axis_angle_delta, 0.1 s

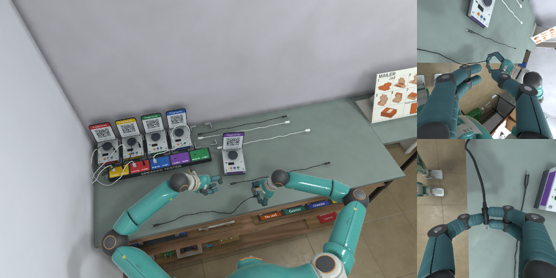R 494 -164 77, 17 26 -95, 98 8 19, 6, tips 0 -13 129, 12 10 130, -12 10 130. L 496 35 274, 19 -66 -72, 13 -72 69, 17, tips 0 17 145, 12 -17 147, -12 -17 147. Base. Camera -66 187 1388, 58 -12 -80, -22 -98 -1

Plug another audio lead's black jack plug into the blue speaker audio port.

right position: 0.0 2.7 2.4; rotation: 0.75 -0.60 0.27 9.3; gripper: 0.0; thumb: 0.0 0.5 -0.2; index: 0.0 -0.4 -0.2; middle: 0.0 -0.4 -0.2
left position: -0.1 0.1 -1.0; gripper: 1.7; thumb: 0.0 0.0 0.0; index: 0.0 0.0 0.0; middle: 0.0 0.0 0.0
